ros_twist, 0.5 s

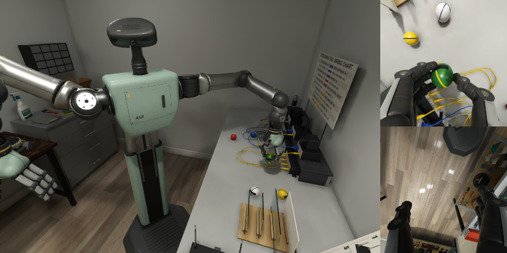R 268 -468 347, 0 0 -100, 42 91 0, 126, tips 0 -75 145, 23 74 147, 0 74 147, -23 74 147. L 411 528 156, 4 -3 -100, -98 -21 -4, 38, tips 0 26 144, 23 -21 146, 0 -29 147, -23 -20 145. Base. Camera 862 -246 764, -75 46 -46, 53 85 -2

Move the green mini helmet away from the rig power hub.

right_twist: {linear: {x: 0.002, y: 0.000, z: 0.000}, angular: {x: 0.00, y: 0.00, z: 0.00}}
right_gripper: {position: 0.126}
right_thumb: {thumb_x: 0.000, thumb_y: 0.000, thumb_z: 0.000}
right_index: {index_x: 0.000, index_y: 0.000, index_z: 0.000}
right_middle: {middle_x: 0.000, middle_y: 0.000, middle_z: 0.000}
right_ring: {ring_x: 0.000, ring_y: 0.000, ring_z: 0.000}
left_twist: {linear: {x: 0.079, y: 0.069, z: -0.079}, angular: {x: 0.05, y: 0.09, z: 0.04}}
left_gripper: {position: 0.023}
left_thumb: {thumb_x: 0.000, thumb_y: 0.000, thumb_z: 0.000}
left_index: {index_x: 0.000, index_y: 0.000, index_z: 0.000}
left_middle: {middle_x: 0.000, middle_y: 0.000, middle_z: 0.000}
left_ring: {ring_x: 0.000, ring_y: 0.000, ring_z: 0.000}
cmd_vel: {linear: {x: 0.000, y: 0.000}, angular: {z: 0.000}}
